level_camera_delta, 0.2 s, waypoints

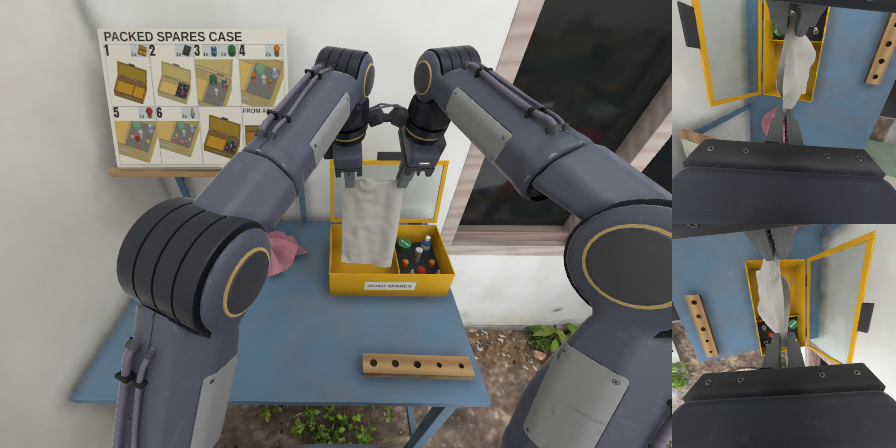R 138 320 501, -7 95 29, 0 -29 96, 8. L 29 321 501, 8 95 30, -1 30 -95, 3. Base. Head 0 41. Camera 697, 0 66 75, 100 0 0

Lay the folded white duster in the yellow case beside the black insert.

R500506510495500500497 L501506509500500500503 B500500500
